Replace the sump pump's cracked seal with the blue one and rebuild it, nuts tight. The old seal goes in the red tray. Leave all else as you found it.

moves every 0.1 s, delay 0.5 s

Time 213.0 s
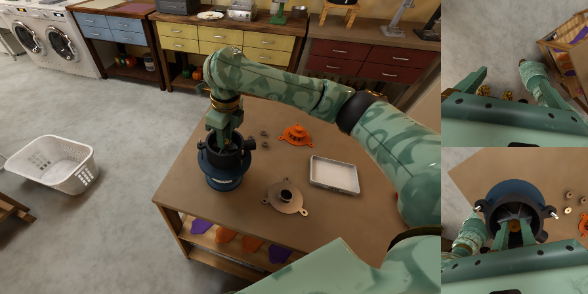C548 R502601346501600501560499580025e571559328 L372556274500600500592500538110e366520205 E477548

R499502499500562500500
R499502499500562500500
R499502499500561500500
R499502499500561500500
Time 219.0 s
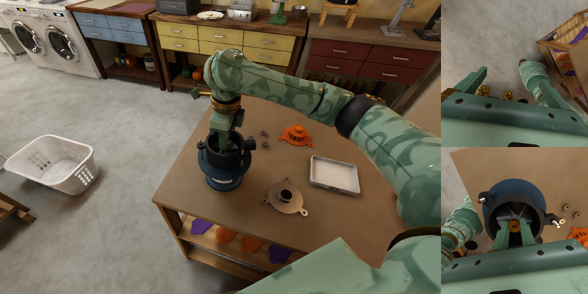C548 R502602345501600501540499592023e571561328 L372556274500600499592500538110e366520205 E477548

R500499500500561500500
R500499500500561500500
R500499499500561500500
R500499499500561499500
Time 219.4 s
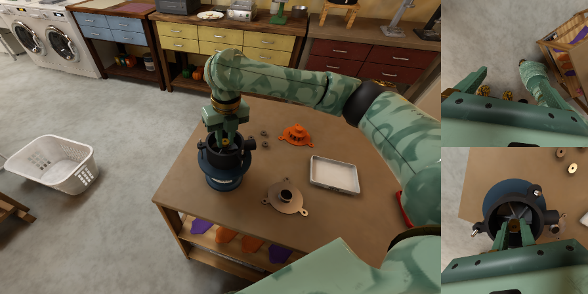C548 R502602345501600500597499525023e572555329 L372556274500600499592500538110e366520205 E477548

R500499499500561499500
R500499499500561500500
R500499499500561500500
R500499499500561500500e499490501
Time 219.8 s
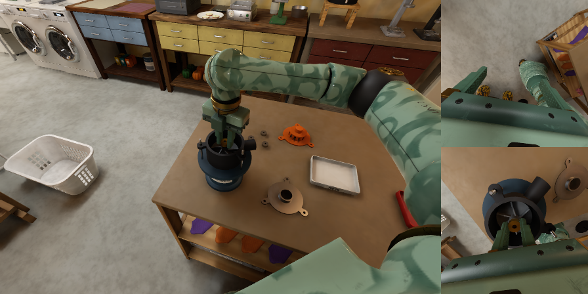C548 R502602346501600500580500440023e573549330 L372556274500600499592500538110e366520205 E477548

R500499499500561500500
R500499499500561500500
R500499499500561499500
R500499499500560499500
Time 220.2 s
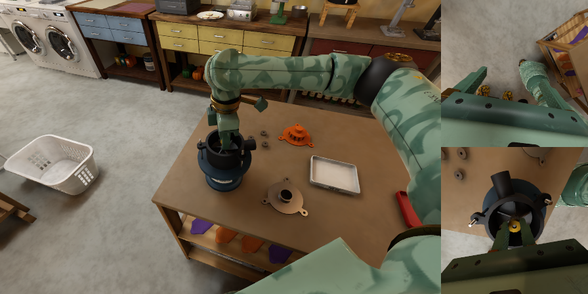C548 R502602345501600500503500400023e573543330 L372556274500600499592500538110e366520205 E477548

R500499499500555500500
R500499499500546500511
R500499499500528500500
hold
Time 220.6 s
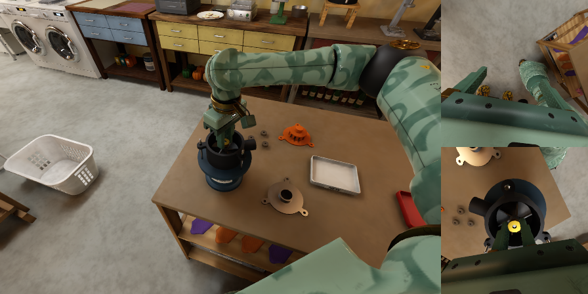C548 R503602345501600500424501435023e573538331 L372555274500600499592500538110e366520205 E477548

R500499500
hold
hold
hold
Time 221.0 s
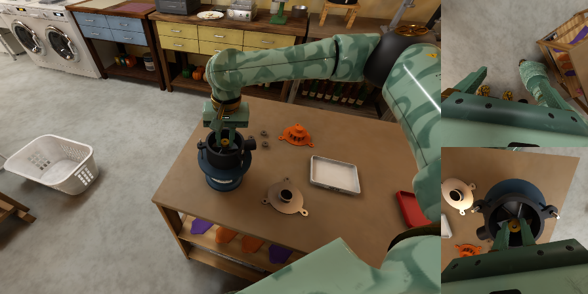C548 R503602345501600500400501509034e572533331 L372555274500600499592500538110e366520205 E477548

R501500499500482500500
R501500499500462500500
R500500500500448500500
R500499500500442500500
R500499500500440500500
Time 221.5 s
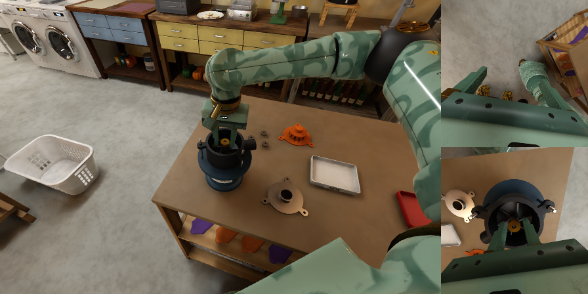C548 R502602345501600500402501518034e572532331 L372556274500600499592500538110e366520205 E477548

R500500499500439500500
R500500499500439500500
R501500500500439500500
R501500500500439500500
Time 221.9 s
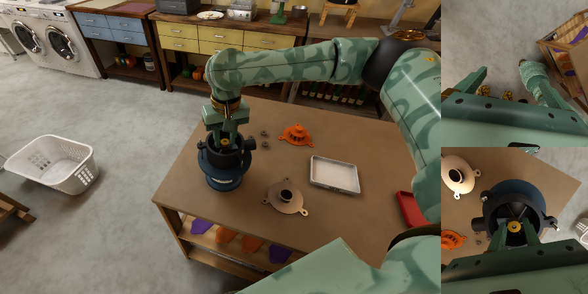C548 R502602345501600500408501461034e573535331 L372555274500600499592500538110e366520205 E477548

R500500500500439500500
R500499500500439500500
R500500500500439500500
R500500499500439500500
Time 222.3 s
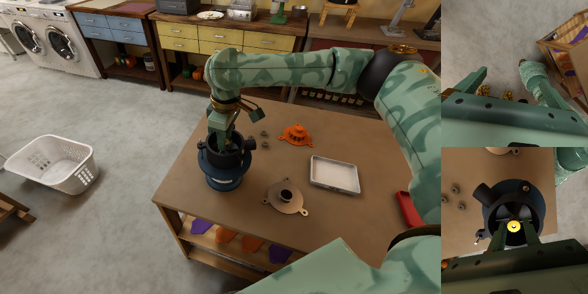C548 R502601345501600500473500404034e573540331 L372555274500600499592500538110e366520205 E477548

R500500499500439500500
R500499500500439500500
R500500500500440501500e498516497
R501500500500439501500
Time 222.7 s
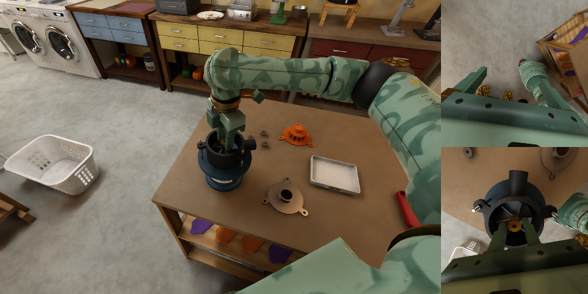C548 R502601346501600500559499419034e573546330 L372556274500600499592500538110e366520205 E477548

R501500499500439500500
R500499499500439500500
R500500500500439500500
R500500500500439500500e496517496
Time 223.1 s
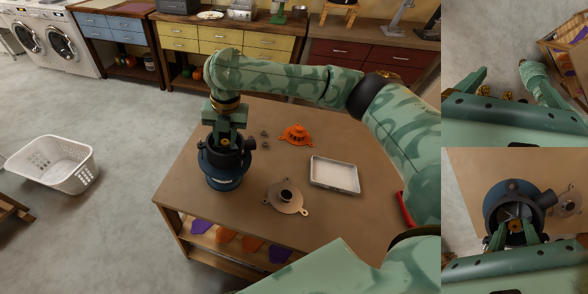C548 R502601345501600500600499495034e572551330 L372556274500600499592500538110e366520205 E477548

R501500500500440500500
R501500500500446500500
R500499500500454500478
R500499499500472500500
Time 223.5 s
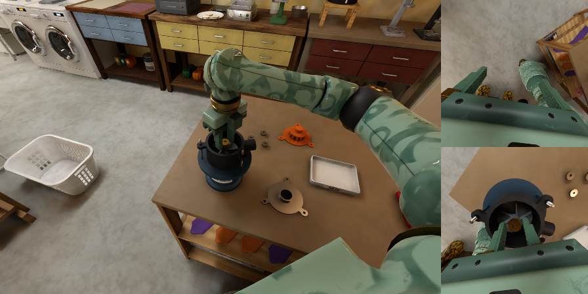C548 R502602345501600500566499575034e572557328 L372556274500600499592500538110e366520205 E477548

hold
hold
R500500499500504500500
R500500499500519500500
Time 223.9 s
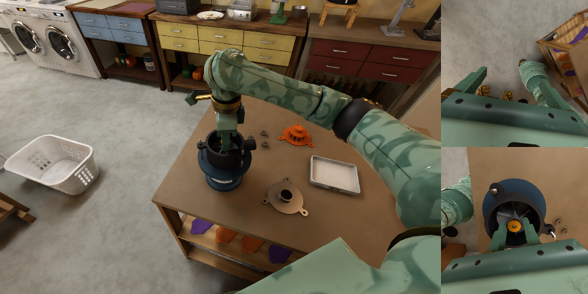C548 R503602346501600501489500599032e570564327 L372556274500600499592500538110e366520205 E477548

R500499499500537500500e502493502
R500499499500550500500
R500499499500557500500
R500499499500560500500
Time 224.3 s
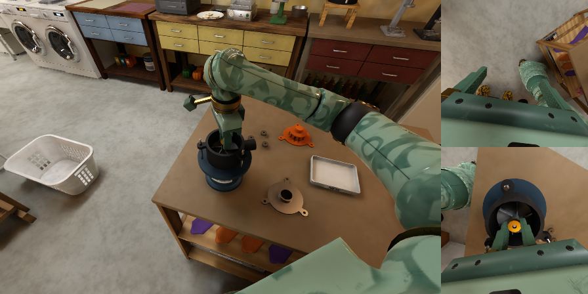C548 R503602345501600501473500596024e570565326 L372556274500600499592500538110e366520205 E477548

R500499499500561500500
R500499499500561500500
R500499499500561500500e501487503
R500499499500561500500
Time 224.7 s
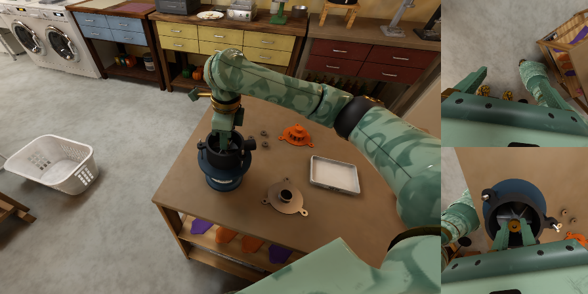C548 R502602345501600500530499595024e570562327 L372556274500600499592500538110e366520205 E477548

R500499499500561500500
R500499499500561500500
R500499499500561499500
R500499499500561499500
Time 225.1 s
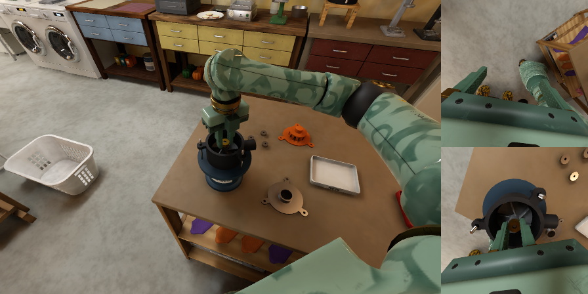C548 R502602346501600500593499536023e572555329 L372556274500600499592500538110e366520205 E477548

R500499499500561500500e500490501
R500499499500561500500
R500499499500561499500
R500499499500561499500
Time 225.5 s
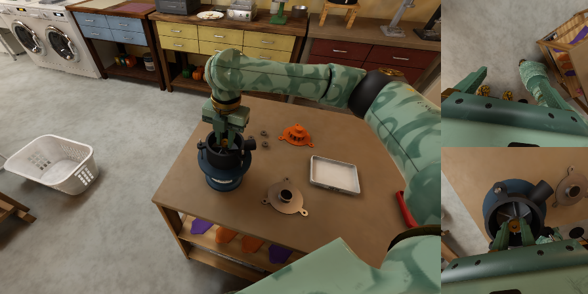C548 R502602346501600500586500450023e573550330 L372556274500600499592500538110e366520205 E477548

R499499499500561500500
R499499499500561500500
R499499499500561500500
R499499499500561500500
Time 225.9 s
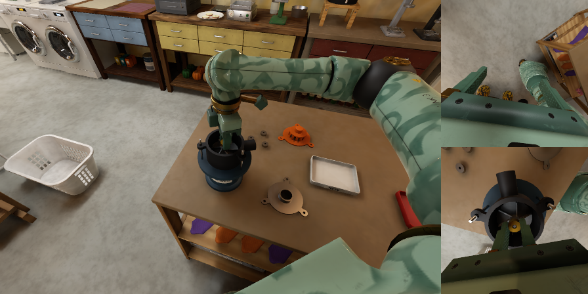C548 R502602346501600501514500401023e573545330 L372556274500600499592500538110e366520205 E477548

R499498499500560500500
R499498499500555500500
R499498499500546500511
R500498499500527500500
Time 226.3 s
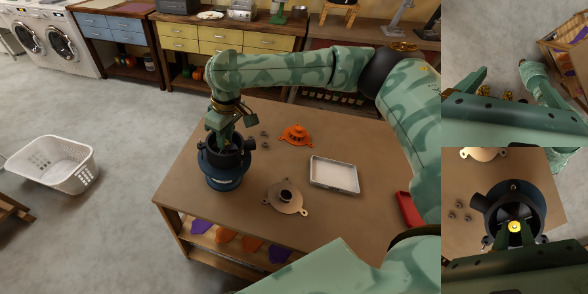C548 R502602346501600500432501427023e573539331 L372556274500600499592500538110e366520205 E477548

R500498500500510500500
hold
hold
hold
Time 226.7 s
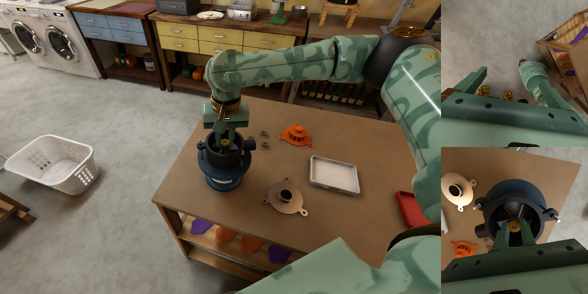C548 R502602345501600500400501502023e572534331 L372556274500600499592500538110e366520205 E477548

hold
R500500499500481500500
R501500499500461500500
R501500500500449500500
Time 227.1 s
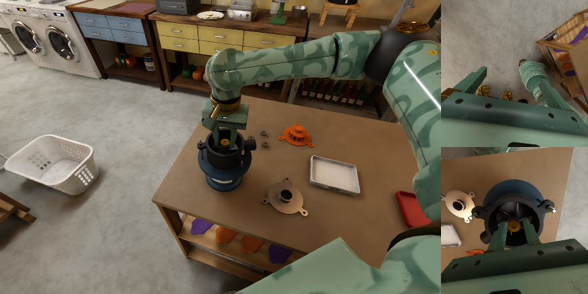C548 R502602346501600500402501518034e572532331 L372556274500600499592500538110e366520205 E477548

R500500500500443500500
R500500500500440500500
R500500500500439500500
R501500500500439500500
R501499499500439500500
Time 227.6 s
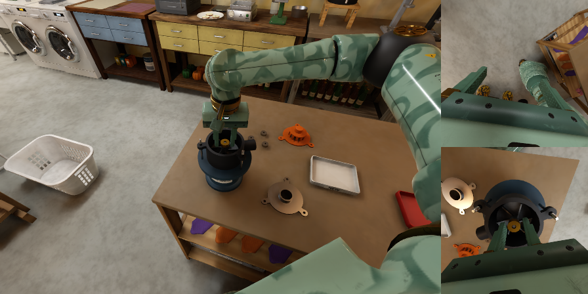C548 R502602345501600500400501491034e572534331 L372556274500600499592500538110e366520205 E477548

R500499499500439500500
R500500500500439500500
R500500500500439500500
R500500500500439500500
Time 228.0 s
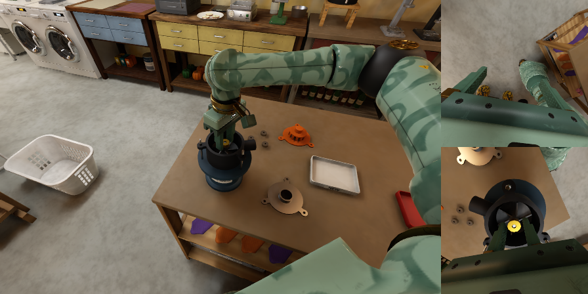C548 R502602346501600500442501418034e573539331 L372556274500600499592500538110e366520205 E477548

R500500499500439501500
R500500500500439501500e499516498
R501499500500439500500
R500500500500439500500
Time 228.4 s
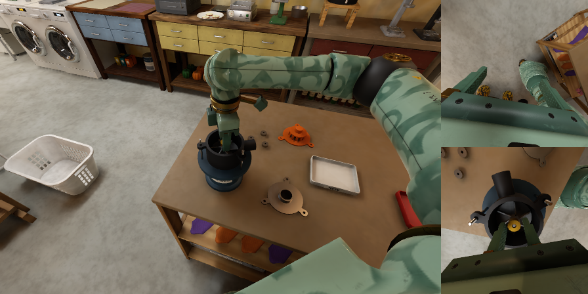C548 R502602346501600500528500404034e573544330 L372556274500600500592500538110e366520205 E477548

R500500499500439500500
R501500499500439500500
R501499500500439500500
R500500500500439500500e496517496
